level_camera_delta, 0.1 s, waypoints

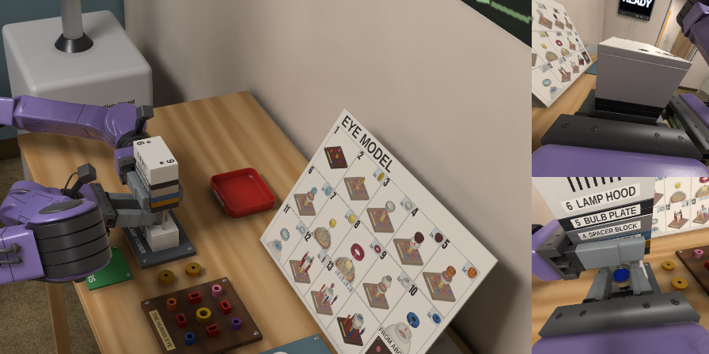R -165 921 1099, 86 31 41, 43 0 -90, 35. L -132 876 1089, 43 7 -90, -90 0 -43, 54. Camera 998, 4 60 80, 100 -6 0

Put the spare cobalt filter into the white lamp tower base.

R499499500500500500494 L500498500499499501490
